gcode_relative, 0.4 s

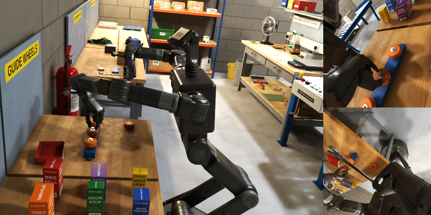R 337 -333 225, -1 100 0, 0 0 -100, 0, tips 16 39 123, 17 50 125, 6 45 63, -10 43 56, -22 42 51. L 489 54 82, 0 0 -100, 81 -58 0, 12, tips 15 -28 124, 15 -66 126, 6 -43 74, -10 -40 66, -22 -39 59. Base. Camera 372 1543 782, -12 -92 -36, -99 10 10

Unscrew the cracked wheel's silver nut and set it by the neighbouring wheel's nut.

T1 G91 G1 X0.2 Y0.5 Z0.1
T2 G91 G1 X1.0 Y0.8 Z0.0 A0.0 B0.0 C0.0 S6.9
T2 M100 (thumb) 0.7 -5.0 0.0
T2 M100 (index) 0.7 5.7 0.0
